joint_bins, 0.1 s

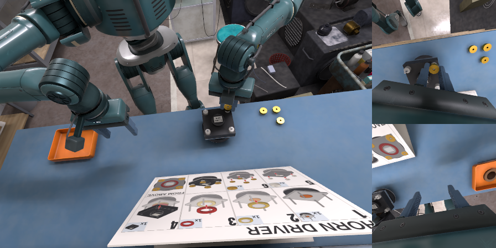R joints 103 47 -93 110 -80 94 -97, 426 -189 163, 0 -1 -100, -36 -93 1, 68. L joints 82 36 -81 101 85 -96 -157, 455 132 90, 0 0 -100, 67 74 0, 24. Torso joints 387. Base. Camera 705 -56 587, -45 8 -89, 41 90 -13

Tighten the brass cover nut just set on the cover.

128 128 128 128 128 128 128 157 128 128 128 128 128 128 128 34 128 128 128 128
